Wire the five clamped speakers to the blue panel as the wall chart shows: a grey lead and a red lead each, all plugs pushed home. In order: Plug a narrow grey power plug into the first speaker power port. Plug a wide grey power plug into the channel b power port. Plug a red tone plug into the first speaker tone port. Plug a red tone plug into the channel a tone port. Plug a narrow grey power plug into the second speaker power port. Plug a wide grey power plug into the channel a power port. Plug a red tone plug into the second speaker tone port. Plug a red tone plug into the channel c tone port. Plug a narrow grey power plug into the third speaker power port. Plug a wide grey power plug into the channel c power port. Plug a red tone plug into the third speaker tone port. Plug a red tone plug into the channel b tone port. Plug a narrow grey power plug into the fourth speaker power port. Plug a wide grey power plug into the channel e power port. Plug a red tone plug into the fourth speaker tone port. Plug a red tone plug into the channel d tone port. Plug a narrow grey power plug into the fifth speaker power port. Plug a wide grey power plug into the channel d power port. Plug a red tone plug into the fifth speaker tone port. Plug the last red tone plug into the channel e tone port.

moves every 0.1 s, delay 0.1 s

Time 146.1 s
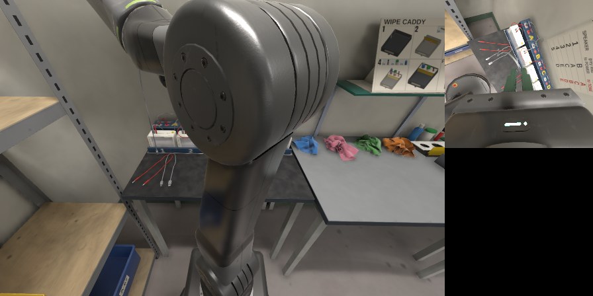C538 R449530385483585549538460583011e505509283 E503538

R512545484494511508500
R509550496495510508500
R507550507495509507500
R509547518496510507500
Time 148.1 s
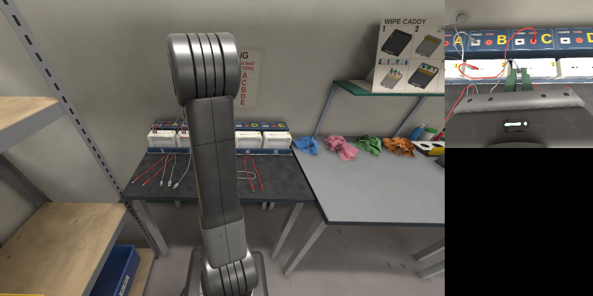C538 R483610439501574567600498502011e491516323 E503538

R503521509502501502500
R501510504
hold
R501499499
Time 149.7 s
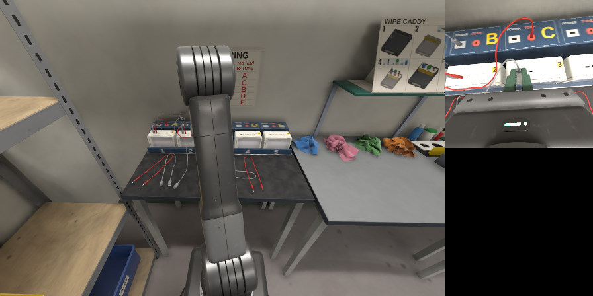C538 R485622444502572569600500497011e491521334 E503538

R501508499
R501510499
hold
R500507499
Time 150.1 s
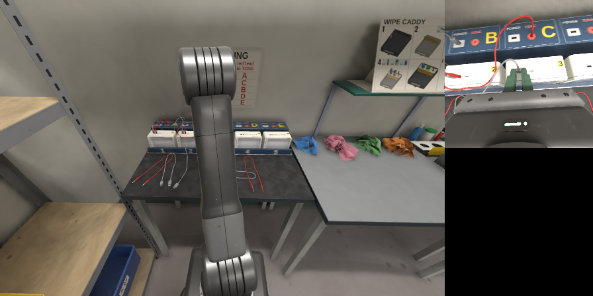C538 R485623444502572570600500497011e491522336 E503538

hold
hold
R500503499
R500501499499500500515
hold
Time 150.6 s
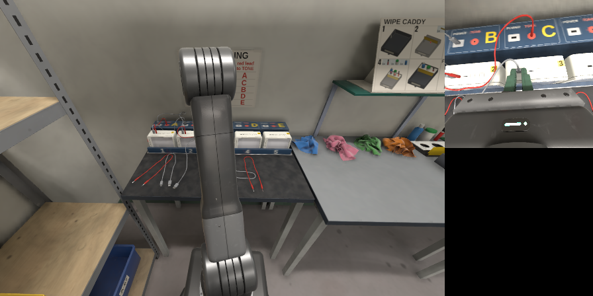C538 R485623444502572569600500497011e491522336 E503538

hold
hold
R500497497
R499488489498500500500
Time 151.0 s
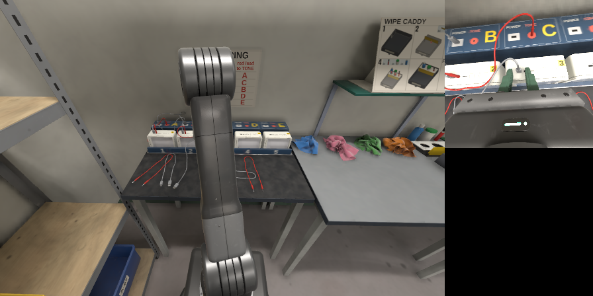C538 R485624444502572569600500497026e491522335 E503538

R498480480497501500500
R494478473493502500500
R492478471488503500500
R488481471485503501500
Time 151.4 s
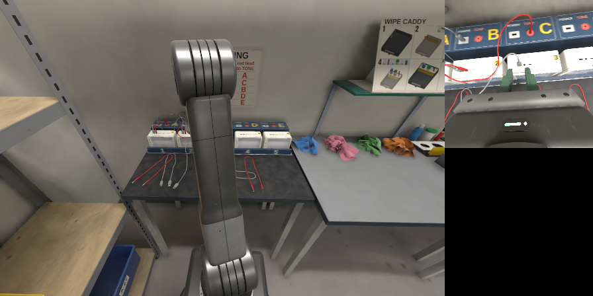C538 R484617437503576565600500495026e490518326 E503538

R486484472483504501500
R485487475481504501500
R485490477481504502500
R486493478481504502500
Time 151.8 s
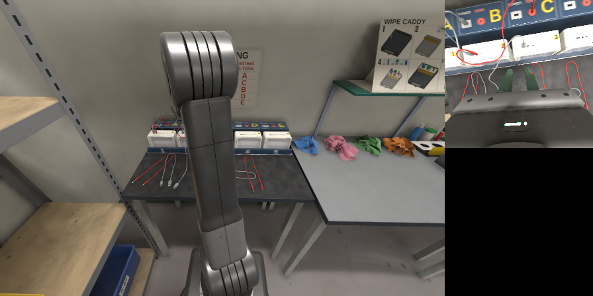C538 R478610425504589544600500490026e489515319 E503538

R486494479482504502500
R486496480482504502500
R486498480482504503500
R486499480482504503500
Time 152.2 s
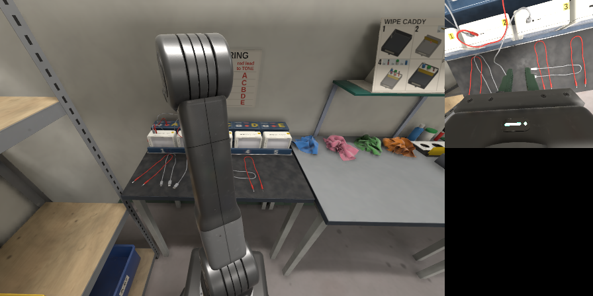C538 R472607416503598519599500484026e487516321 E503538

R486500480481505503500
R486503480481505504500
R486504480482504504500
R486506480483504504500
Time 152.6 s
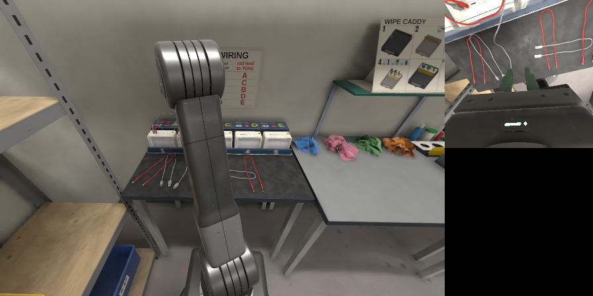C538 R465608408498600491598500478026e485519327 E503538

R486508480482504504500
R486511481482504505500
R486514481483504505500
R487518481483504505500
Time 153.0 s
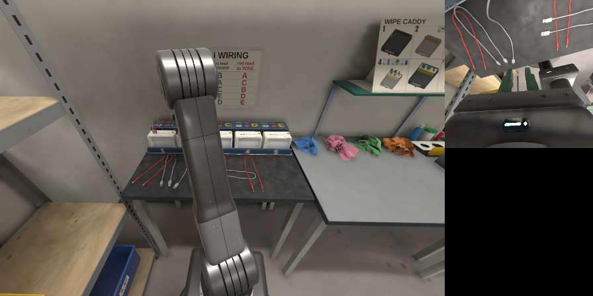C538 R458611399490593466596500472026e482523334 E503538

R488521482483504506500
R489527484483504506500
R489533485483504506500
R491539488484504506500
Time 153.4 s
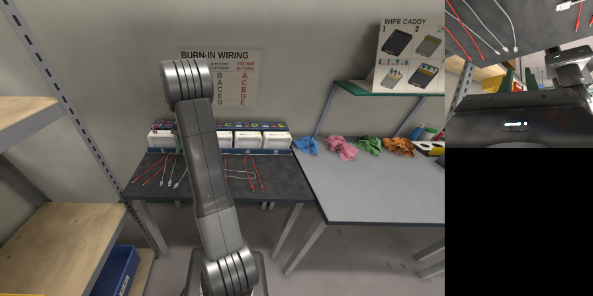C538 R452621392480581444594500467026e479529344 E503538

R494542492486504506500
R498538494489503505500
R499531497493502503500
R500520498496501502500
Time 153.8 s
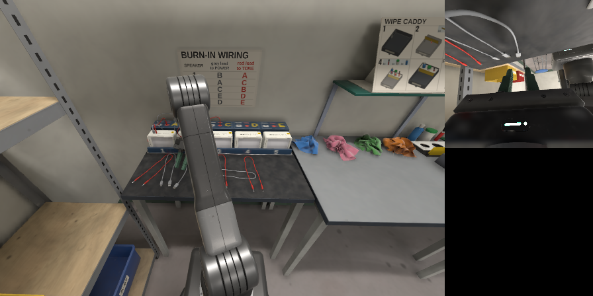C538 R449639388471565429592500462026e477541358 E503538

R501508499
hold
hold
hold
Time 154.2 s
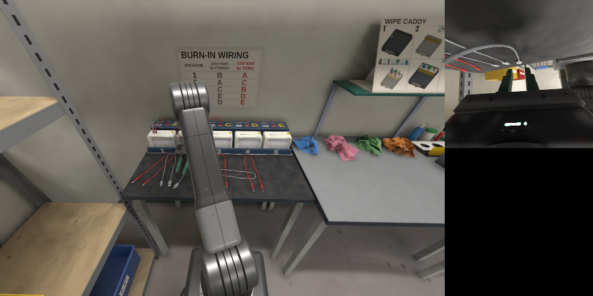C538 R449644388469561427592500461026e476545362 E503538

hold
hold
R496505489
R492511479500501500500
R492513477
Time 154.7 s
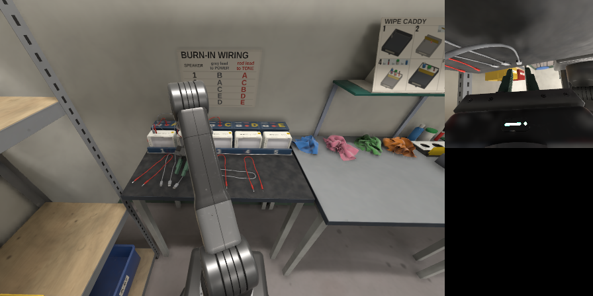C538 R448646385469561427592500461026e476544361 E503538

R494513481
R496512487
R498510493
R500505497
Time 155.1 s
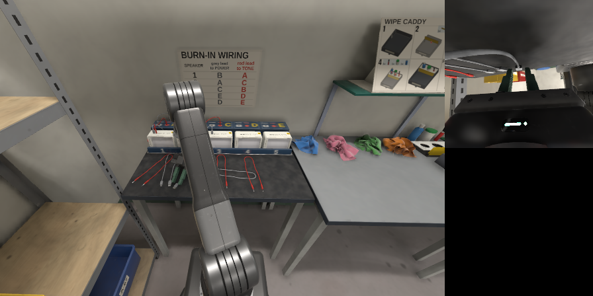C538 R445652378469561428592500460026e473544360 E503538

hold
R501500499
R500500499500500499474
hold
hold
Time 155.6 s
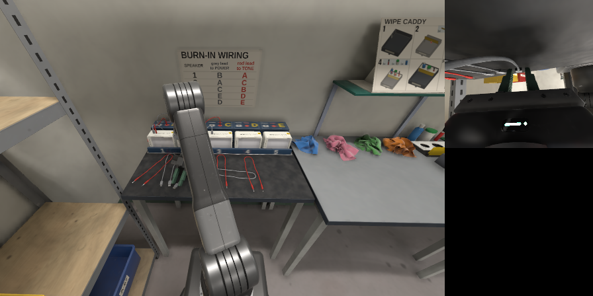C538 R445653378469561428592499460026e472545361 E503538

hold
hold
hold
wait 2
R502486502502499499500
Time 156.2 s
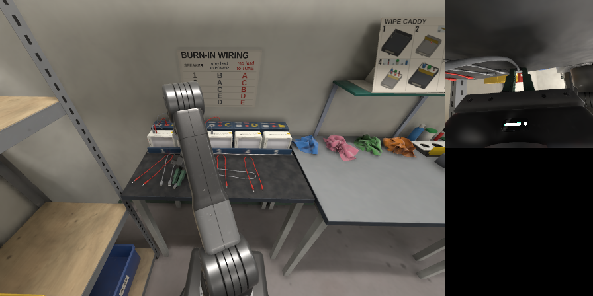C538 R445653378469561428592499460014e472545361 E503538

R504471505505499498500
R506461511509498497500
R509458517511497496500
R511458524513496495500
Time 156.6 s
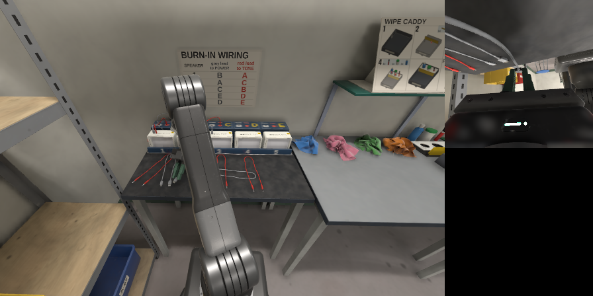C538 R446642381472568432592500462014e475538354 E503538

R512461528515496495500
R513465529516496494500
R514469530516496494500
R514473531517495495500
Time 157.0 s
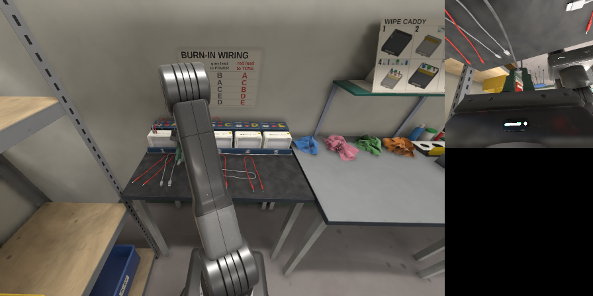C538 R451625393482583447594500467014e478529344 E503538

R515477532517495495500
R515479532517496495500
R515481533517496495500
R515483534518495496500
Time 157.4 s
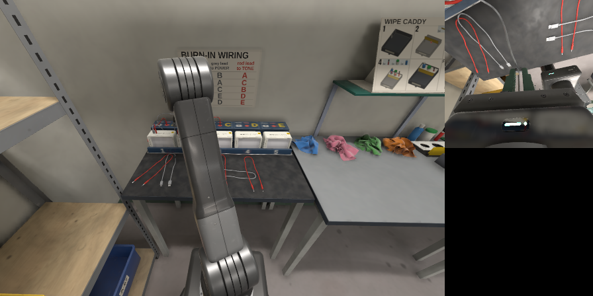C538 R458615407492595469596500473014e480526340 E503538

R515485535518495496500
R515487535518496496500
R516489536517496497500
R516490536517496497500
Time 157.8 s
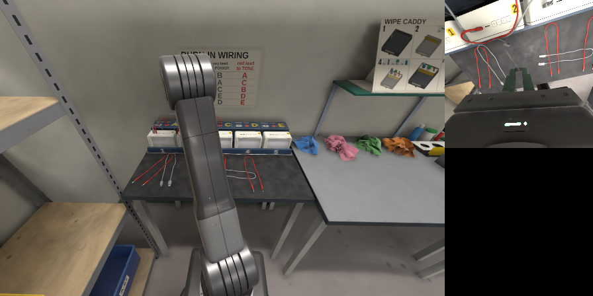C538 R464608423499600494598500480014e481525338 E503538

R517492537518496497500
R517494537518495497500
R517497538518495498500
R516500539518496499500
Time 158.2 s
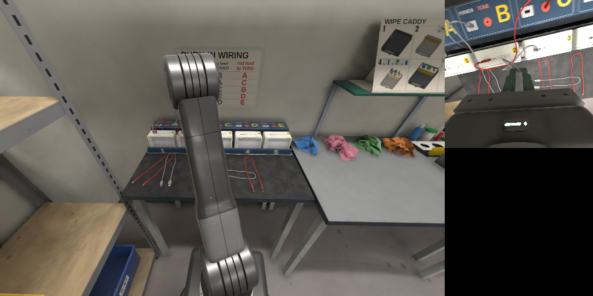C538 R471604439503598520599499487014e483525339 E503538

R517503539518496499500
R517509539519496499500
R517514539518496499500
R515521533515496499500
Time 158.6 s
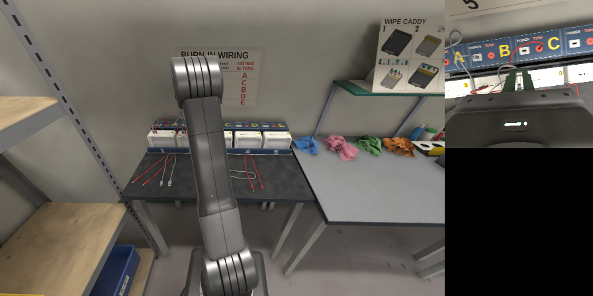C538 R478606457503589545600500493014e485527343 E503538

R512527525512497500500
R507527515508498500500
R503523506
R501513501
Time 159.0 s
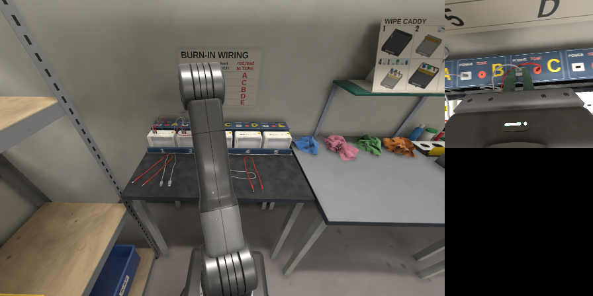C538 R483616469502580560600500498014e486531349 E503538

R501505499501500500500
hold
hold
hold
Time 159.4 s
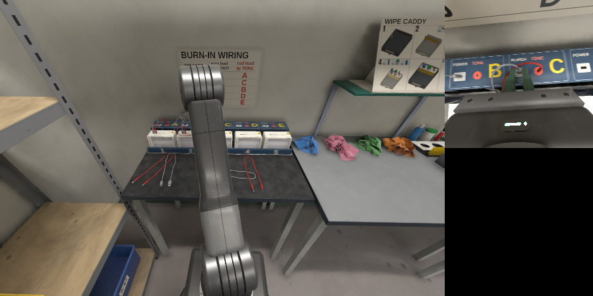C538 R484620469502579562600500498014e486532351 E503538

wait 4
R501502499500501501500
R501505499500501502500
R501505499
R500504499
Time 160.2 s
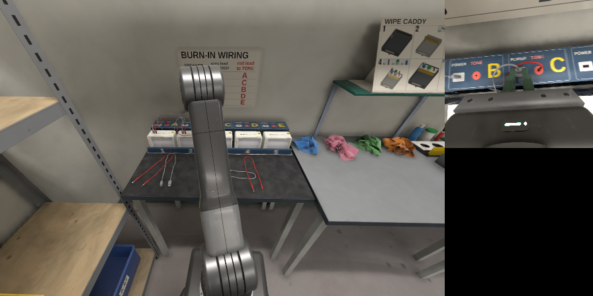C538 R484622469501579561600501497014e486533351 E503538

R500506499
R500508499
R501509499
R500511499
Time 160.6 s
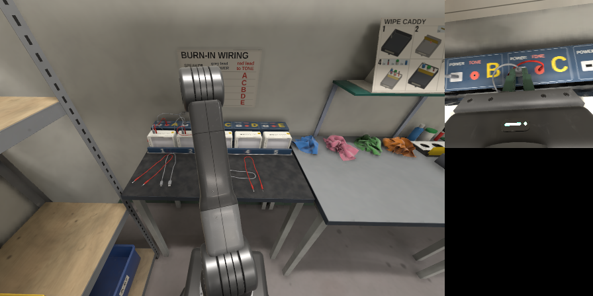C538 R484623470501578562600501497014e486533352 E503538

hold
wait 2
R500503499
R501501499499500500515
R501501499499500500509
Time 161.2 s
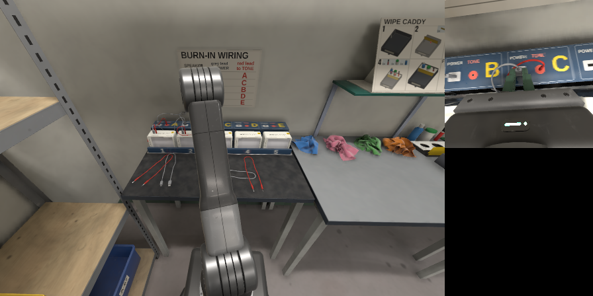C538 R484624470501578562600501497014e486534353 E503538

hold
hold
R500500499
hold
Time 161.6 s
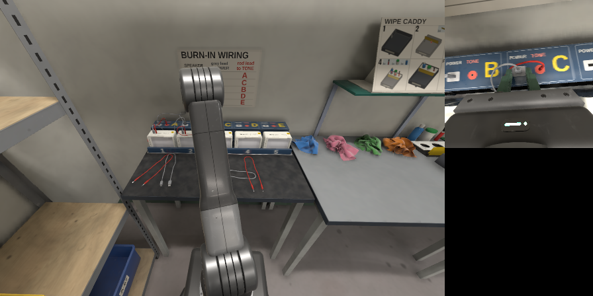C538 R484625469501579562600501497029e486534353 E503538

R500497497
R500488490
R500477482499500500500
R500466475496500500500
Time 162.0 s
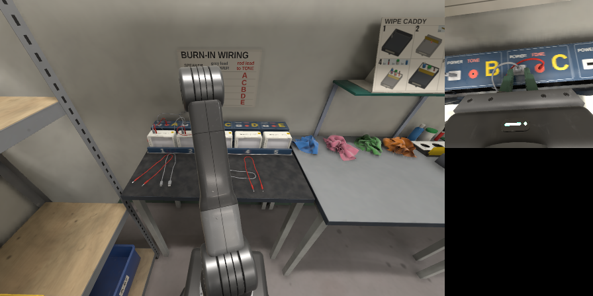C538 R484623468501579561600501497023e486532351 E503538

R501461471492500500500
R501458471488500500500
R500459472485500500500
R497465476482500500500
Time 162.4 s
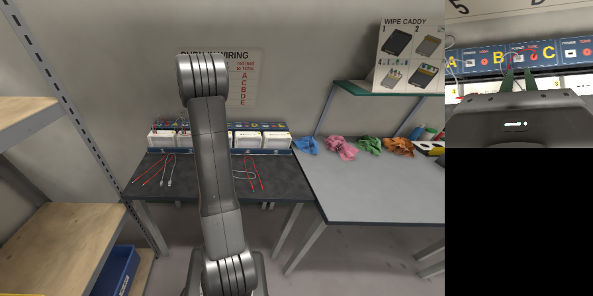C538 R484607456501585553600501497023e488524339 E503538

R494472479481501500500
R487482480481503501500
R481489477482504501500
R474495475482505501500
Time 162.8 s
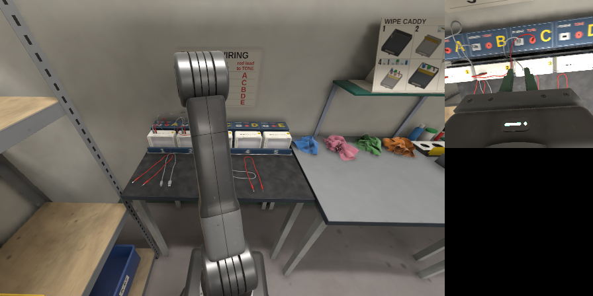C538 R481595447501596528600501495023e488524339 E503538

R470498473482505501500
R467503472482506502500
R465505470482507503500
R463507468482507503500
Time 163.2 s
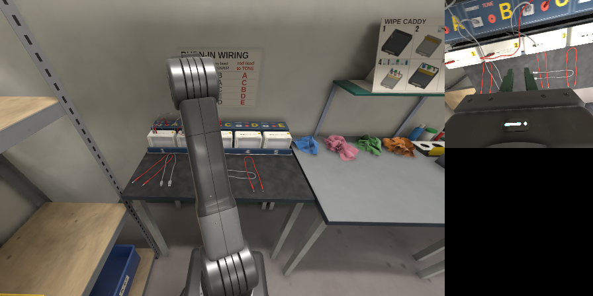C538 R468594436500600503599500486023e482527343 E503538

R461510467483506503500
R460512467483507504500
R459514466483507504500
R459517466484507504500
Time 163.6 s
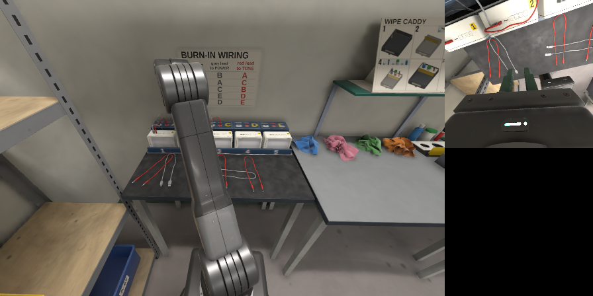C538 R451598422494597477597500476023e476531345 E503538

R459520466484507505500
R461522467484507506500
R463525469485507506500
R465530471486506506500
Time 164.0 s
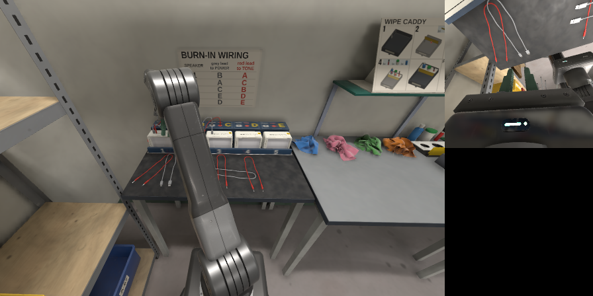C538 R433607408485589456594500466023e470534347 E503538

R468535474486506506500
R473539478486506506500
R478543482487506506500
R485544487488505506500
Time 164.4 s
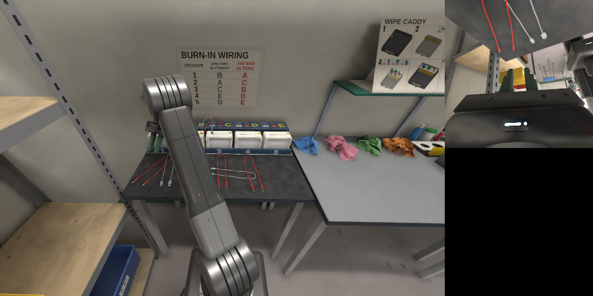C538 R419622397473576441591500458023e465539351 E503538

R490543491490504506500
R495537495493504504500
R498528497495503503500
R500515498
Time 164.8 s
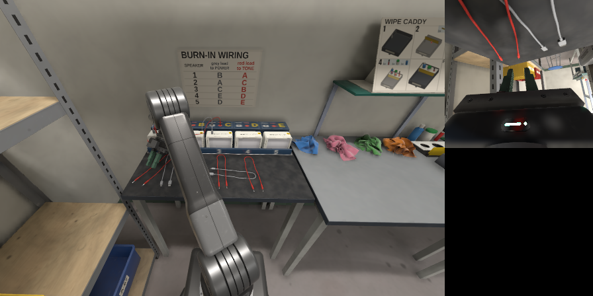C538 R414640393464564432588499452023e461549359 E503538

R501504499499500501500
R501499499
hold
hold
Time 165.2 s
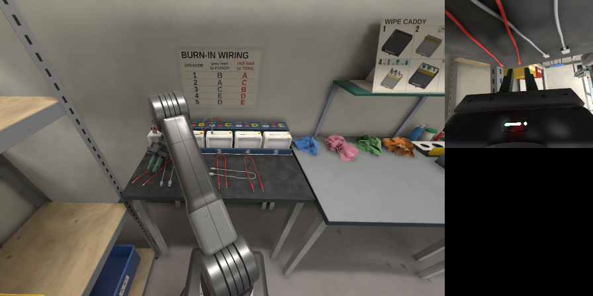C538 R414644392462561431588500452023e461552362 E503538

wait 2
R496504489
R491510479501500500500
R489513477
R492513481
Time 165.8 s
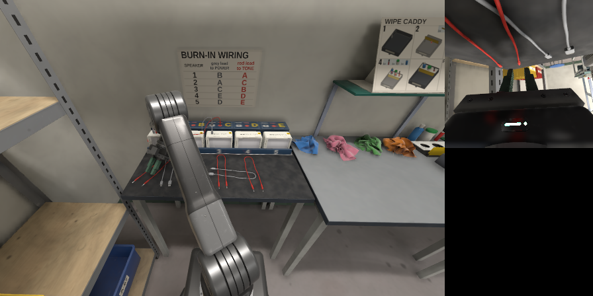C538 R411647388462562431588500452023e459551360 E503538

R495512487
R498510492
hold
R500501499
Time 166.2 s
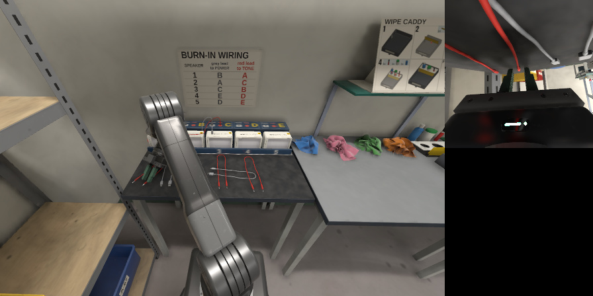C538 R409652382462562431588500452023e457552359 E503538

R500499499500500500477
hold
hold
hold
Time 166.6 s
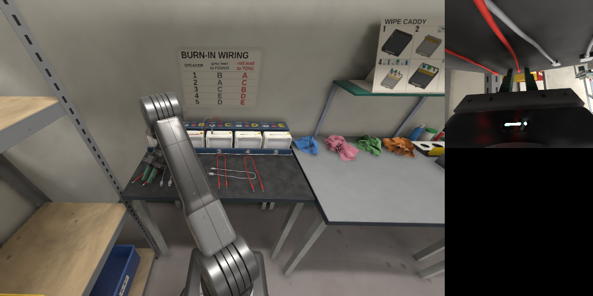C538 R408653382462562431588500452013e456552359 E503538

hold
hold
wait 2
R502485502503502499500
R504470505506504499500
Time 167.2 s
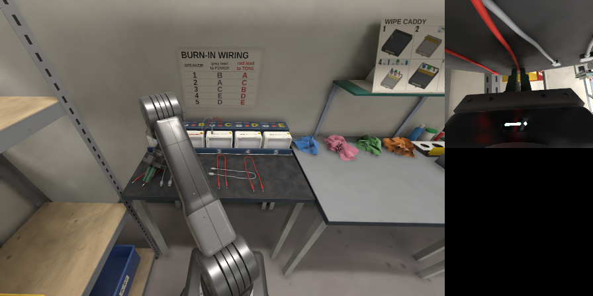C538 R408653382462562431588500452006e456552359 E503538

R507459507509504499500
R509454511510505498500
R510451513511506497500
R511451514511506496500
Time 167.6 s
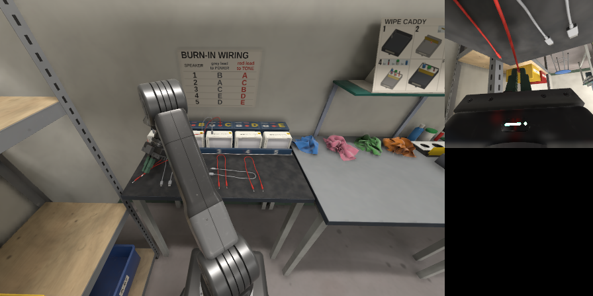C538 R411637386459570442584504446006e463539350 E503538

R510451515511505496500
R511451515512505496500
R511451515512505496500
R511451515512505496500
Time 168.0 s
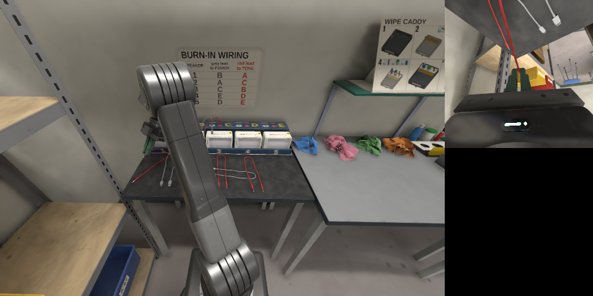C538 R415615393460582458580509440006e471528338 E503538

R511451516512505496500
R512450515513504496500
R512450515513504496500
R511450515513505496500
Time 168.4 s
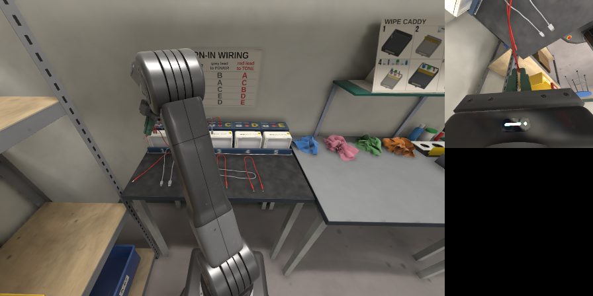C538 R420594400463590477576515437006e476521329 E503538

R511450515513505495500
R510449514513504495500
R510449513513504495500
R509449512513504495500
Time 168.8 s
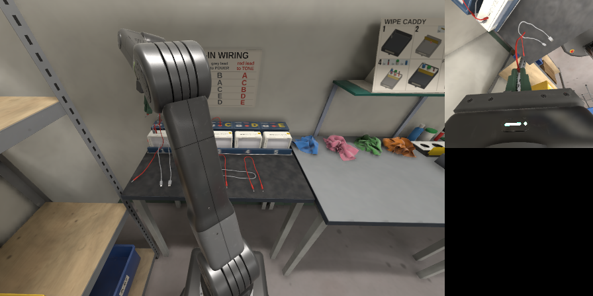C538 R424572407469595498573523435006e479518322 E503538

R508448511513503495500
R508448510513503496500
R507448508512503496500
R505449506512503496500
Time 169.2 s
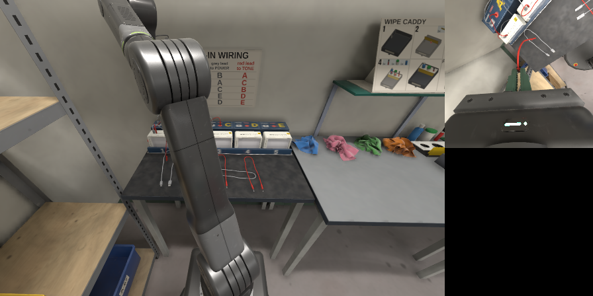C538 R428549413476595518571530437006e479517320 E503538

R503456504511503496500
R502464501509502497500
R501479500505501498500
hold
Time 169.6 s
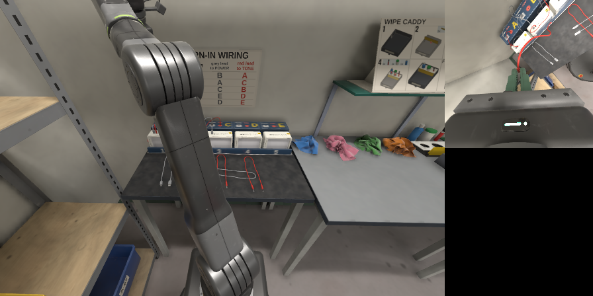C538 R429529415482592534571536439006e475519321 E503538

hold
hold
hold
hold
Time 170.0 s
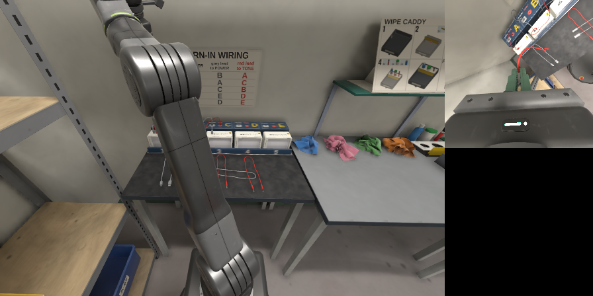C538 R429528415483592535571536439006e474519322 E503538

hold
hold
hold
hold
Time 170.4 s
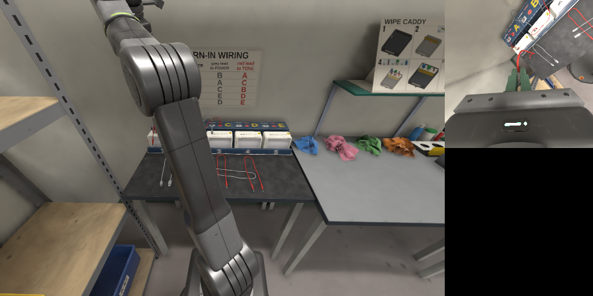C538 R429528415483592535571536439006e474519322 E503538

hold
hold
hold
hold
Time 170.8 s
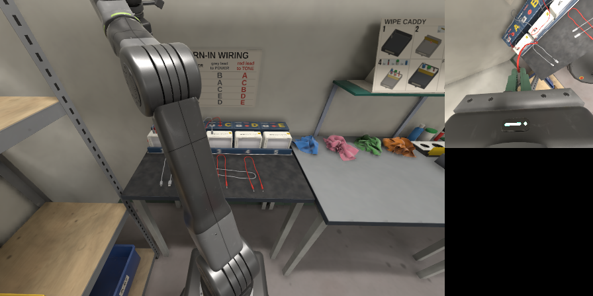C538 R429528415483592535571536439006e474519322 E503538

hold
hold
hold
hold
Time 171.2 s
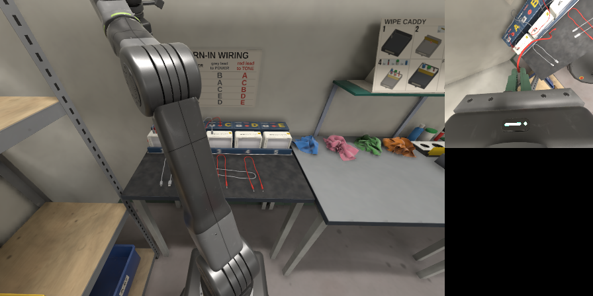C538 R429528415483592535571536439006e474519322 E503538

hold
hold
hold
hold
